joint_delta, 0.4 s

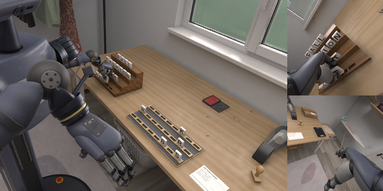R joints 102 50 -68 112 76 -98 58, 512 -203 1225, 0 0 -100, 100 0 0, 96, tips 15 -12 123, 21 106 124, 4 106 125, -13 107 122, -28 104 102. L joints -54 10 72 114 39 -58 5, 30 660 853, -15 12 -98, -53 -85 -3, 7, tips 15 -35 125, 24 -57 126, 6 -57 125, -11 -43 56, -22 -42 51. Torso joints 720. Base. Camera 680 -490 1646, -26 78 -58, 93 36 8

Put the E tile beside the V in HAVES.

R501499500499500499500500 L514495496487492509486493t502485495i498508497m499507497r501500500l501500500 B500500500
